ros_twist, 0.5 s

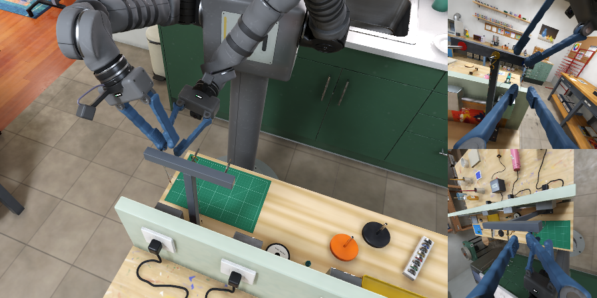R 629 -51 403, 9 52 -85, -4 -85 -52, 17. L 590 -63 327, 97 -16 -18, -14 -98 12, 20. Camera 1018 183 957, -58 -16 -80, -29 96 2

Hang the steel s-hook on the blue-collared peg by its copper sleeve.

right_twist: {linear: {x: -0.001, y: 0.000, z: 0.000}, angular: {x: -0.01, y: -0.06, z: 0.00}}
right_gripper: {position: 0.018}
left_twist: {linear: {x: -0.014, y: 0.003, z: 0.000}, angular: {x: 0.00, y: 0.00, z: 0.00}}
left_gripper: {position: 0.024}
